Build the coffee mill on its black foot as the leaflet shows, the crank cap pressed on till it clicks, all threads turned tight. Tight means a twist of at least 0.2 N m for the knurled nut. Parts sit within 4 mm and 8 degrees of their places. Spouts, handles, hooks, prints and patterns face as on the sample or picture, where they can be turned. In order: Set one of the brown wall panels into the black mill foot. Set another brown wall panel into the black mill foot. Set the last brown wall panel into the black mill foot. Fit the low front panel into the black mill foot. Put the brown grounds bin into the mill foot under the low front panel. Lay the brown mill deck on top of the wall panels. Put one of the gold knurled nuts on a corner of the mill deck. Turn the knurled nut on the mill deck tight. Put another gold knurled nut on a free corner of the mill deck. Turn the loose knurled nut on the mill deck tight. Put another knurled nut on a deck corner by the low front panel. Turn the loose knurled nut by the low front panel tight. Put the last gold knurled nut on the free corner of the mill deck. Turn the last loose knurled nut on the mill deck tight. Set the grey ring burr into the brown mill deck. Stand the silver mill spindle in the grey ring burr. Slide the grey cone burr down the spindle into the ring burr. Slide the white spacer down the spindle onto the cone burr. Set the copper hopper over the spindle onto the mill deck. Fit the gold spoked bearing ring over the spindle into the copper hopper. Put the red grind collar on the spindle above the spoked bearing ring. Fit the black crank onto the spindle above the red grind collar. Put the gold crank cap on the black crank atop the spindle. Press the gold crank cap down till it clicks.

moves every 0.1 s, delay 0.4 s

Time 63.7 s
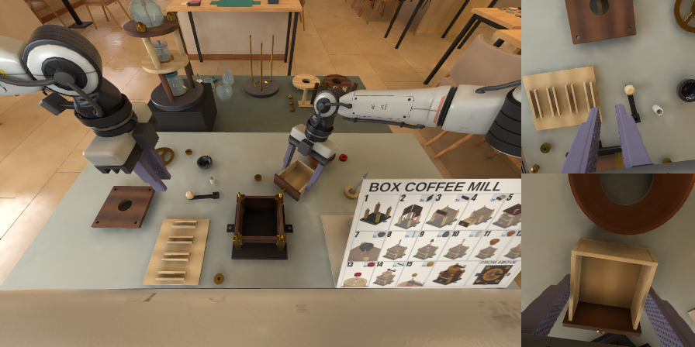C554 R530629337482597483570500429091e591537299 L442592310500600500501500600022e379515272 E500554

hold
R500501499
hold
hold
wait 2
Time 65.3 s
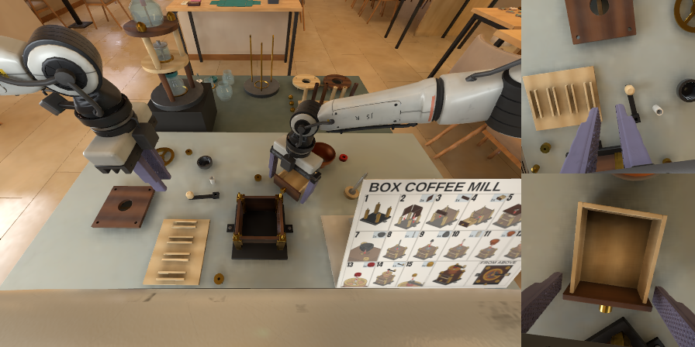C554 R521630328498600498570500429124e582529302 L442592310500600500501500600022e379514272 E500554

R500500500500500500460
R500501500500500500460
R500501500500500500460
R500501500500500500490
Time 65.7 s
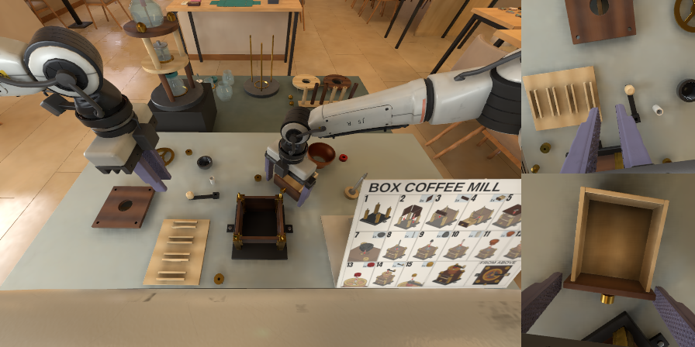C554 R519631327500600500570500429124e581529302 L442593310500600500501500600022e379515272 E500554

R500501500500500500490
R500501500500500500490
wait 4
R500489499
R501476498
R501465495500498500500
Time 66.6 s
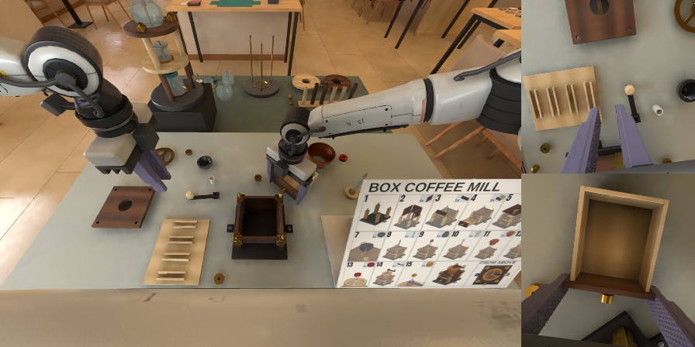C554 R519631327500600500570500429105e581529302 L442593310500600500501500600022e379515272 E500554

R501459491500495500500
R501456488500494500500
R501455485500493500500e508473491
R501456483500492499500
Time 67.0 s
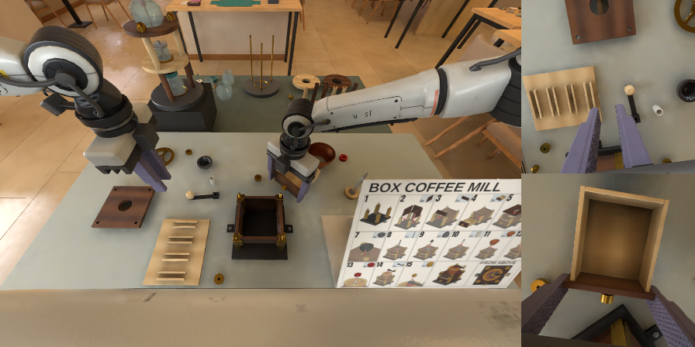C554 R520622326500600500571500430105e584524301 L442593310500600500501500600022e379515271 E500554

R501459479499491499500
R498469470499486500500
R495481461500480500500
R490491456500478500500
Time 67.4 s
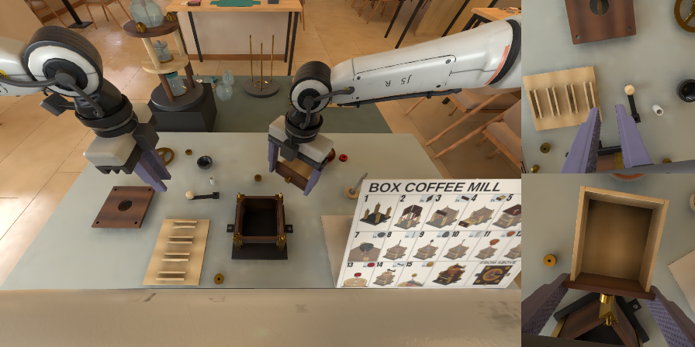C554 R520602319500600501578500438105e589512297 L442593310500600500501500600022e379515271 E500554

R486497455499477500500e489491501
R480500457499477500500e480492505
R477502460500478500500
R479508468500482500500
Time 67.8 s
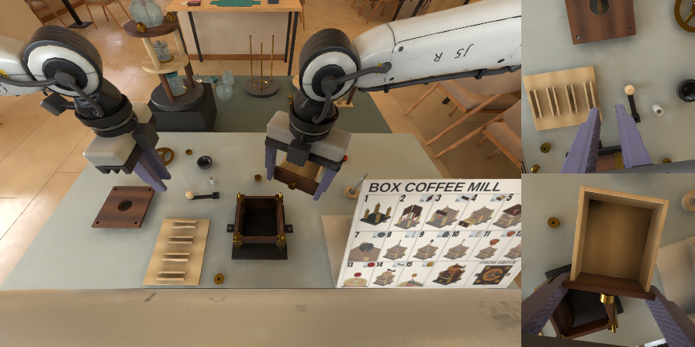C554 R518592303500600501592501461105e591507294 L442592310500600500501500600022e379515272 E500554

R484514478499487500500
R491510489
R497503497
R500500500500500500500
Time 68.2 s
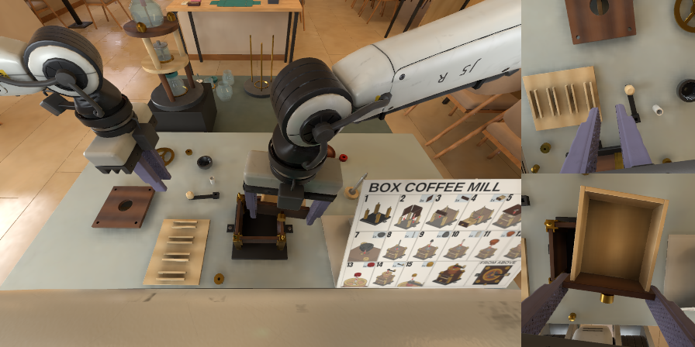C554 R509594286500600501600500493105e580505297 L442593310500600500501500600022e379515272 E500554

hold
R500500500 B498500500
B491500500
B477500500
B462500500
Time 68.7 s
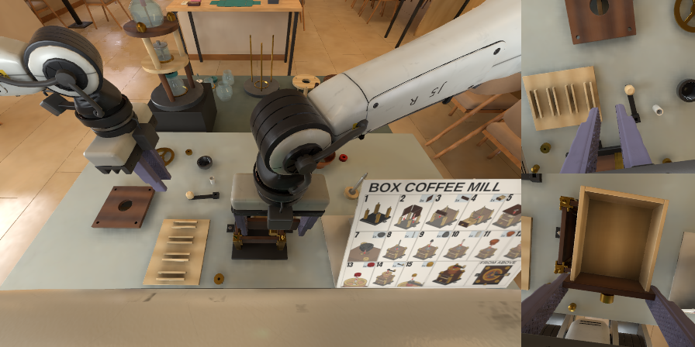C554 R507596283500600500600500499105e577506299 L442593310500600500501500600022e379515272 E500554

B451500500
B448500500
B451500500
B460500500
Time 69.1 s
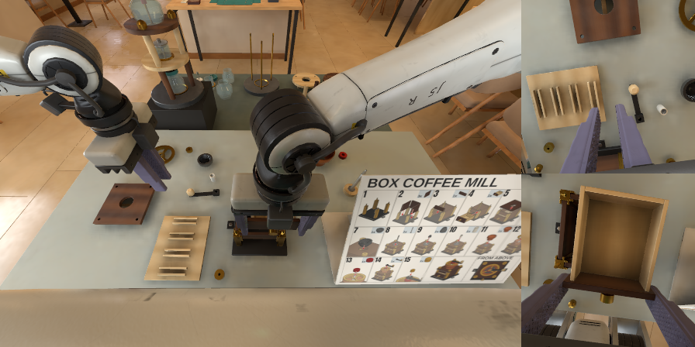C555 R507596283500600499600500499105e577506295 L442593310500600500501500600022e379515268 E500554

B474500500
B490500500
hold
hold
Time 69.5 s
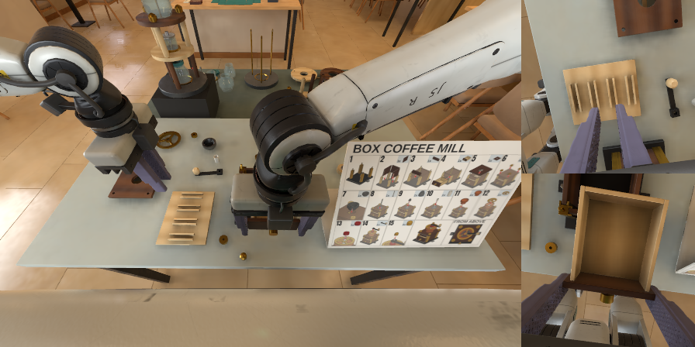C554 R507596283500600500600500499105e577506297 L442593310500600500501500600022e379515270 E500554

hold
R500499499
hold
hold
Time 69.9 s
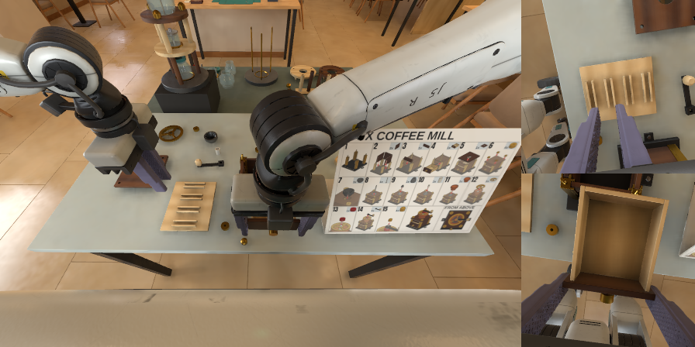C554 R507596283500600500600500499105e577506298 L442593310500600500501500600022e379515271 E500554

R500516500
R500532500
R500538500
R500535500
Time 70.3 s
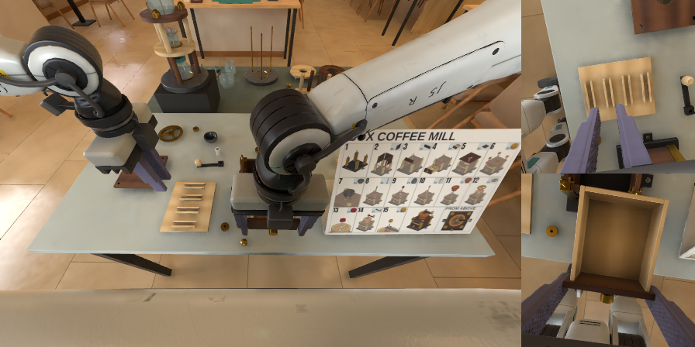C554 R507596283500600500600500499105e577506299 L442593310500600500501500600022e379515271 E500554

R500521500
R500506500
hold
hold
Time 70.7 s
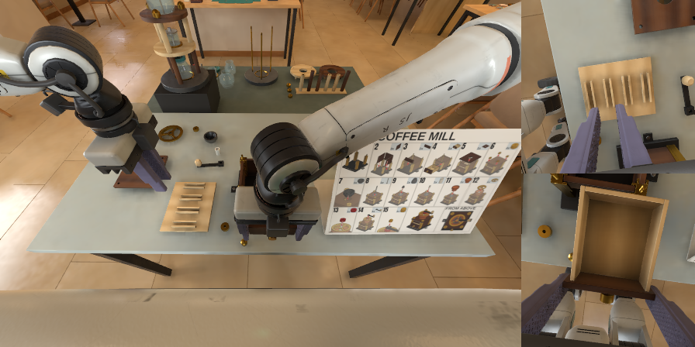C554 R507610283500600499600500499105e573515302 L442593310500600500501500600022e379515271 E500554

hold
hold
R500499501
hold
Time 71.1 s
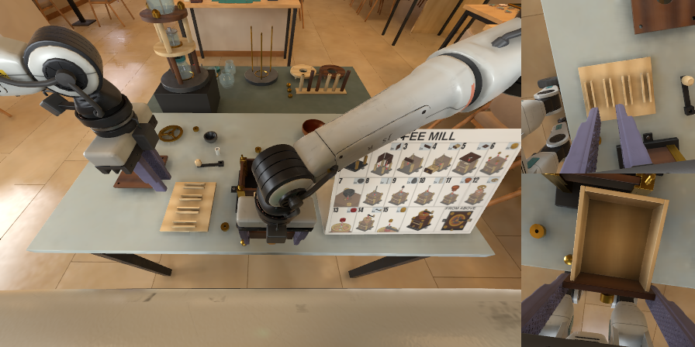C554 R507613283500600500600500499105e573516302 L442593310500600500501500600022e379515271 E500554

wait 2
R494509501499499500500
R488519501498499501500
R485524501498499501500
R485524502498500500500e481515504
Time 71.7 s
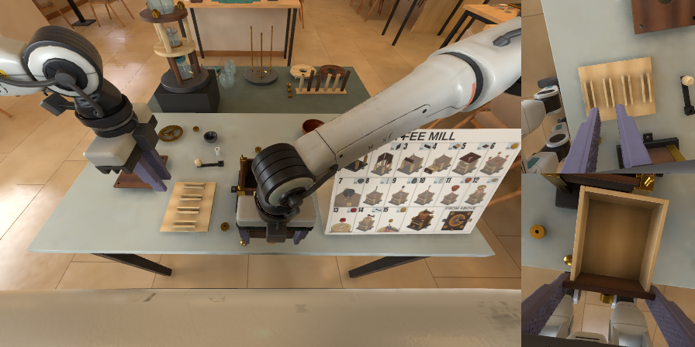C554 R507613283500600500600500499105e573516302 L442593310500600500501500600022e379515271 E500554

R489517504499500500500
R494509507
R498504508
R499501508
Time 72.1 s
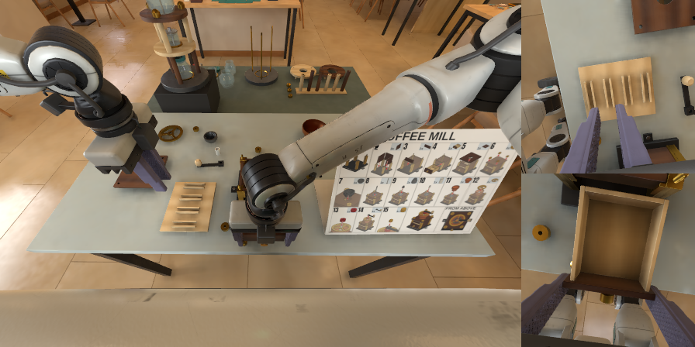C554 R501623284500600496600500500105e566523304 L442592310500600500501500600022e379515271 E500554

R500499505
R500499502500500500500
hold
hold
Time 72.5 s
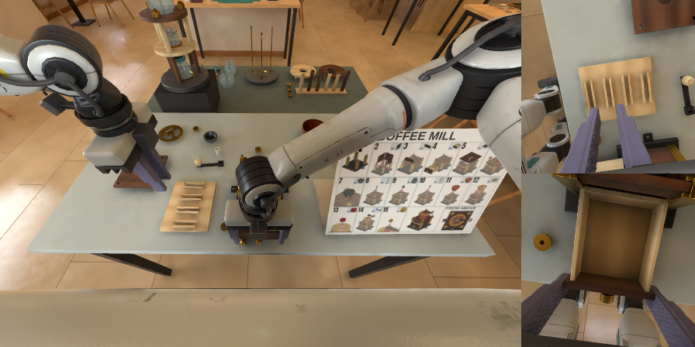C554 R499626287500600496600500500105e565525305 L442592310500600500501500600022e379515271 E500554

R500501512501500500500
R500502524
R501502532502500500500
R500502536503500500500
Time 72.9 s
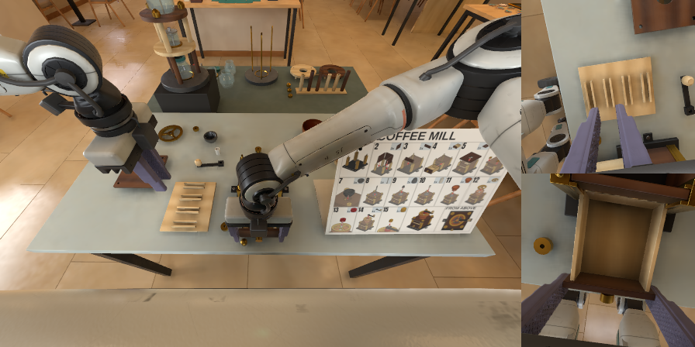C554 R499625287500600496600500500105e565525305 L442592310500600500501500600022e379515271 E500554

R500503535503500500500
R500503530503500500500
R501502522
R501501514501500500523
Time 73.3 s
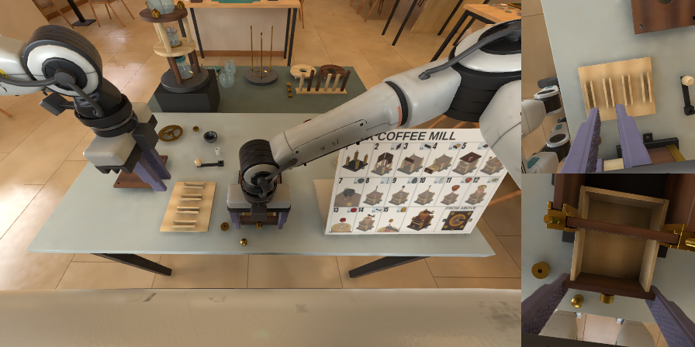C554 R499626301500600498600500500105e567526305 L442592310500600500501500600022e379515271 E500554

R500500507
hold
R500500502
hold
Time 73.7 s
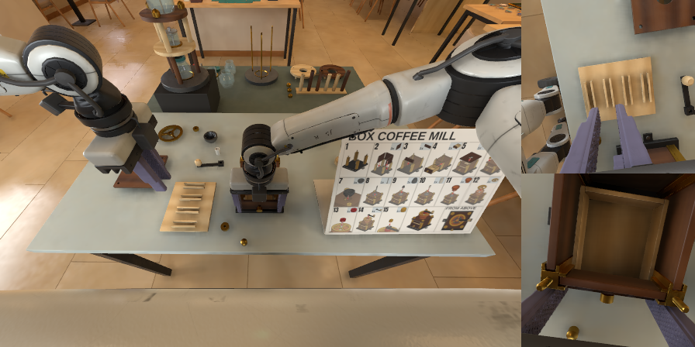C554 R499627311500600500600500500105e567528305 L442592310500600500501500600022e379515271 E500554

R500501500
hold
hold
hold
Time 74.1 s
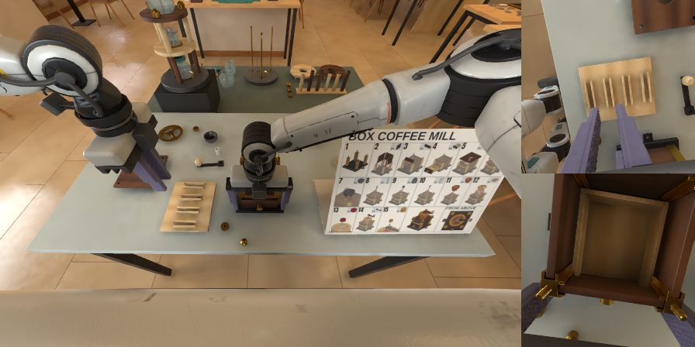C554 R499628312500600500600500500128e567528305 L442592310500600500501500600022e379515271 E500554

R500489500 L489506506500500500540
R500476500 L477513513
R500468500 L468518517
R499463500e506476496 L463520520
R500456500 L462521521
R502451500 L462522521
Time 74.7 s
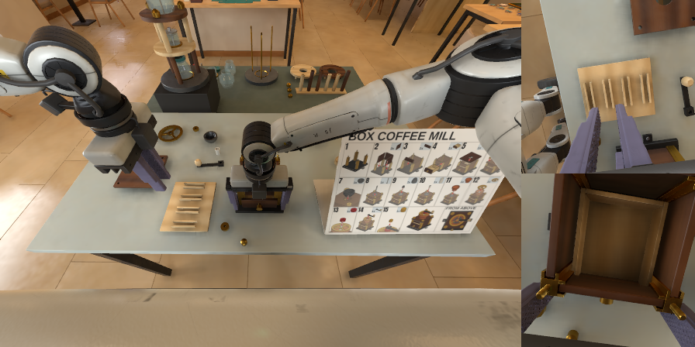C554 R499624312500600501600500500128e568525304 L439594312500600500501500600022e377517270 E500554

R510452499 L462521521
R520455497 L462521521e498506498
R529459497 L463521521e500505501
R535463498 L464520520e501506503
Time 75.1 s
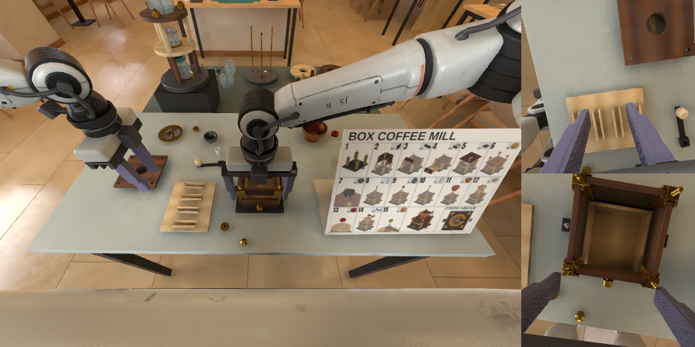C554 R499606311500600501600500500128e571514302 L423603321500600500501500600062e373523266 E500554

R538465500 L468518518
R538466502 L474515514
R539467505 L485508508
R540468508e529492479
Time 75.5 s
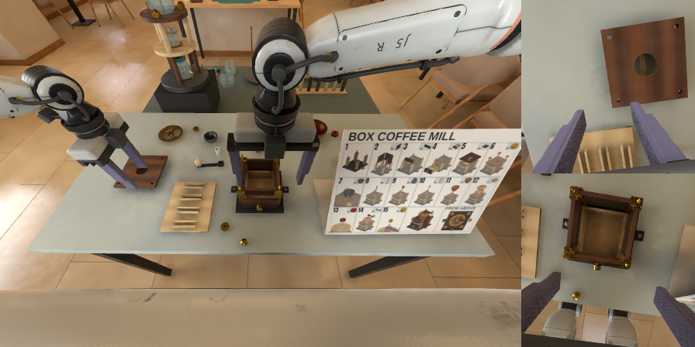C554 R509587311499600501600501501128e585505296 L406613330500600499501501600062e373526266 E500554

R540469511e525493479
R540471514e522498482
R539473518e518500485 L500500501
R540476521e514500488 L500500501
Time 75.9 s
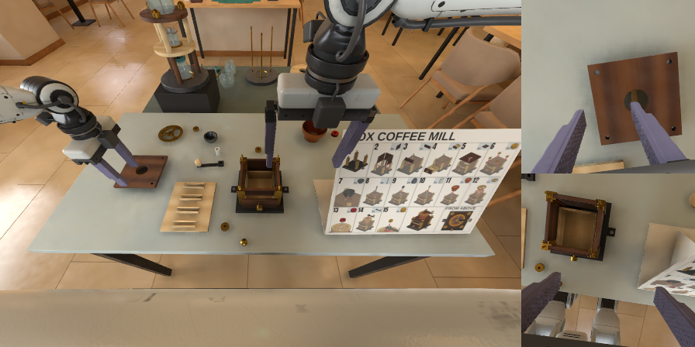C554 R527571312499600501600501501128e600502286 L397618335500600500501500600062e374528267 E500554

R540483525e511502491
R538493527e508505495
R529510522
R518521515
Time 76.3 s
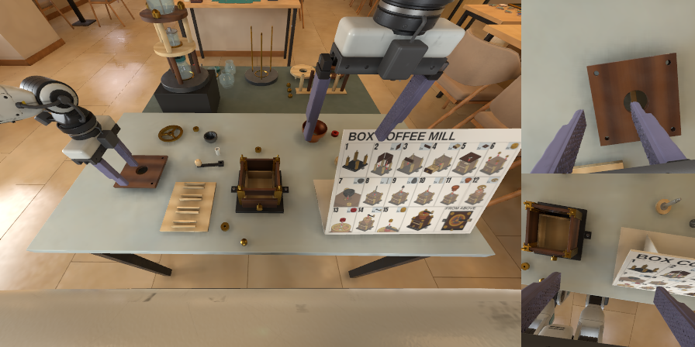C554 R544559319499600500600501501128e609501279 L397618335500600500501500600062e374527267 E500554

R508516507500500499500
R502506502
hold
hold
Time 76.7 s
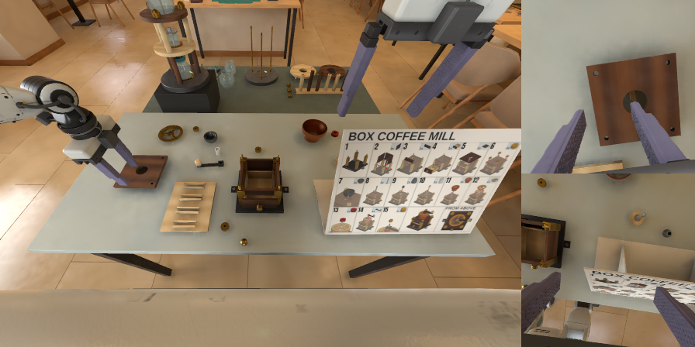C554 R559559329499600500600501501128e613505278 L397618335500600500501500600062e374528267 E500554

L501512500
L501523500
L501525500
L501521500
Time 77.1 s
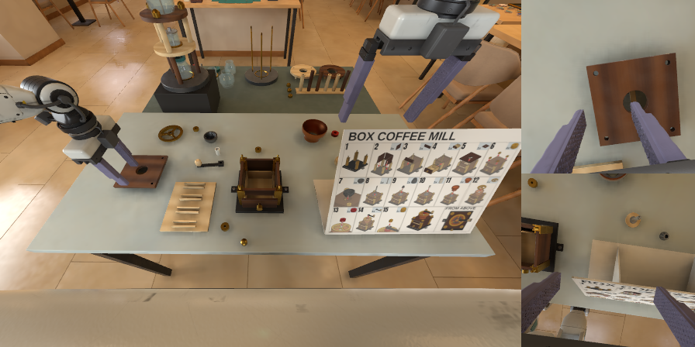C554 R560561330500600500600500501128e613506278 L397618335500600500501500600062e374528267 E500554

L500512500
hold
L500500500
L500500500500500500460
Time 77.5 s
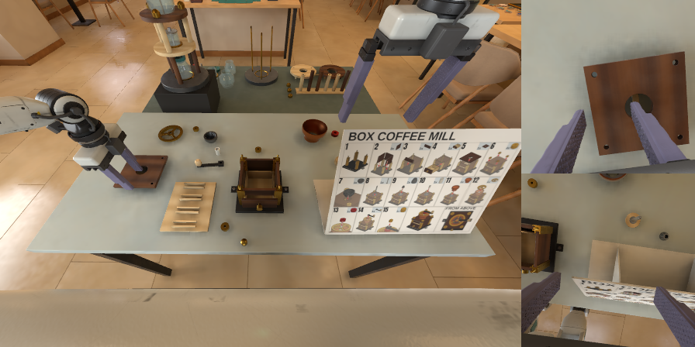C554 R560561330500600500600500501128e613506278 L397627335500600500501500600062e375531270 E500554

L500500500500500500460
L500501500500500500460
hold
L500500500500500500460
L500500500500500500490
L500500500500500500490
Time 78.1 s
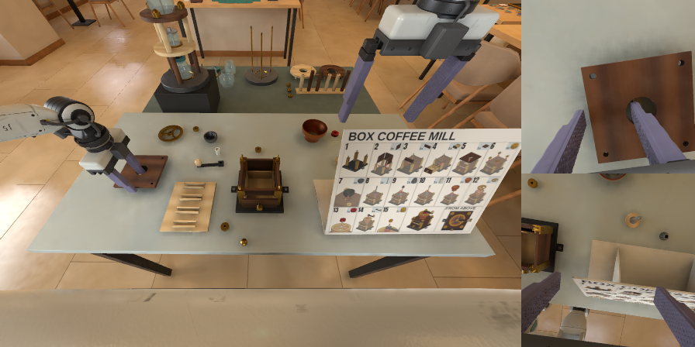C554 R560561330500600500600500501128e613506278 L397629335500600500501500600062e375531270 E500554

L500500500500500500490
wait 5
L504486500
L511472499
L526470496e501486500
L541475493e505486506
L548479492e508488510
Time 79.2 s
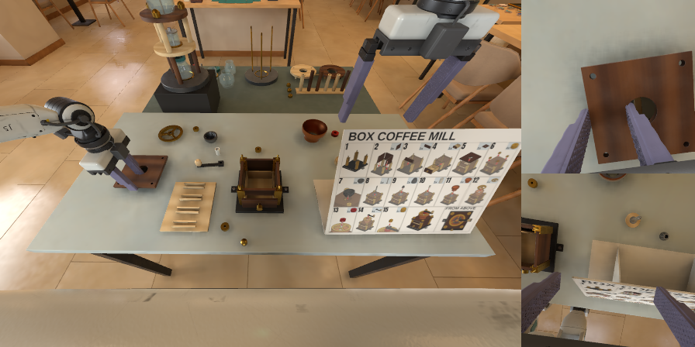C554 R560561330500600500600500501128e613506278 L397629335500600500501500600047e375531269 E500554

L551482493
L551483492
L551482492
L551483492
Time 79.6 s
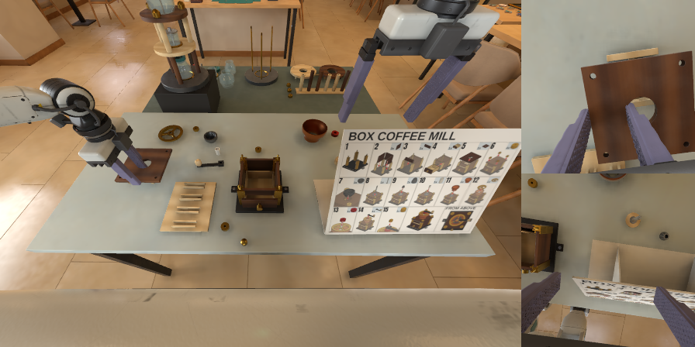C554 R560561330500600500600500501128e613506278 L411617333499600500501500600047e377525271 E500554

L551483492e521489520
L551483492e525486521
L551483492e528487521
L551487492e530491521
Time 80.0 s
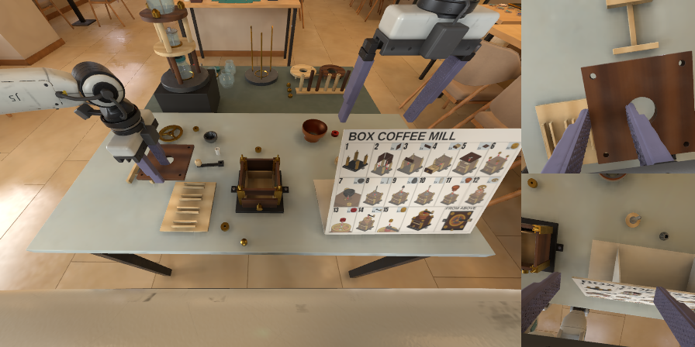C554 R560561330500600500600500501128e613506278 L434609329499600500501500600047e384521280 E500554

L552491492e534492521
L553495493e538494521
L553498492e538497519
L553502492500500499500e542500518
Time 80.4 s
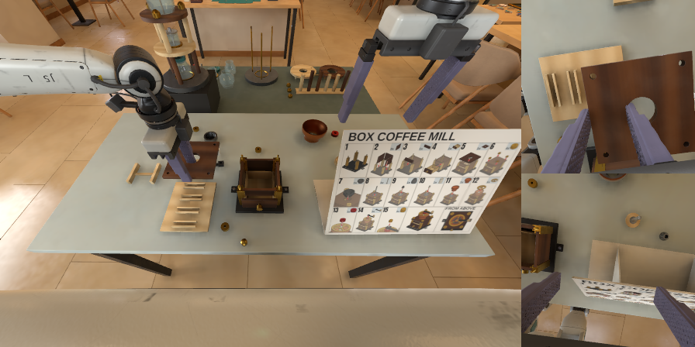C554 R560561330500600500600500501128e613506278 L457602326499600500501500600047e396516289 E500554

L552504492e543500515
L547505493
L538505494
L521503497
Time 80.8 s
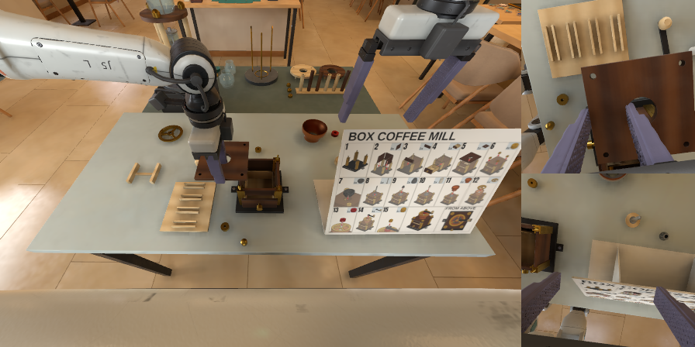C554 R560561330500600500600500501128e613506278 L480600322499600500501500600047e415514298 E500554

L506501499
hold
L499500500
hold
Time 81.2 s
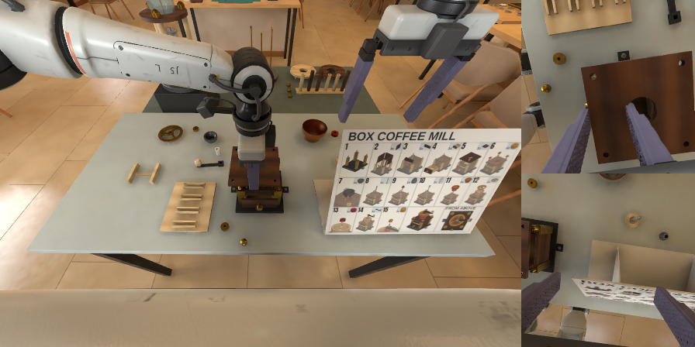C554 R560561330500600500600500501128e613506278 L499602319499600499501501600047e429515302 E500554

hold
L499500501
hold
hold
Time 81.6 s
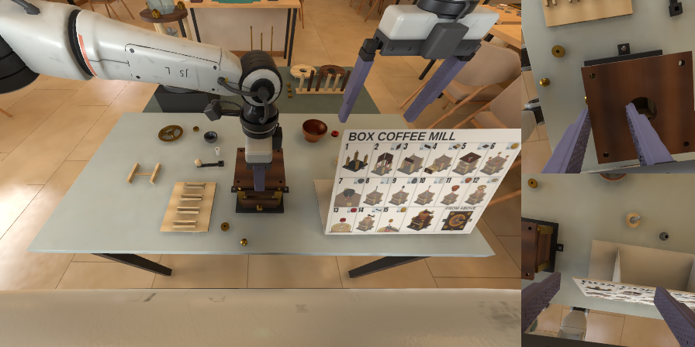C554 R560561330500600500600500501128e613506278 L499602319500600500501500600047e429515302 E500554

hold
L501504501
L501508501
L500509500501500501500
L500507500
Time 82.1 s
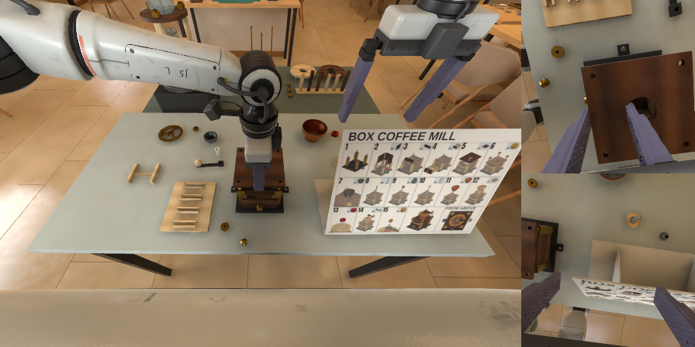C554 R560561330500600500600500501128e613506278 L499602319500600500501500600047e429515302 E500554

L500505500
hold
hold
hold
